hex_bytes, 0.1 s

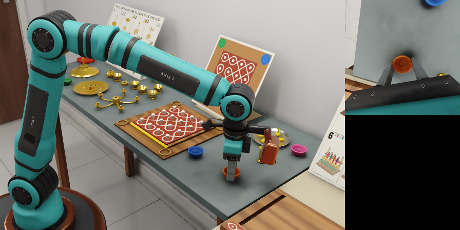R 171 679 942, 0 100 0, 25 0 97, 48. Camera 703, 0 46 89, 100 0 0

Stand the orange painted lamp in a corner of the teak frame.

8398117798008008009DF
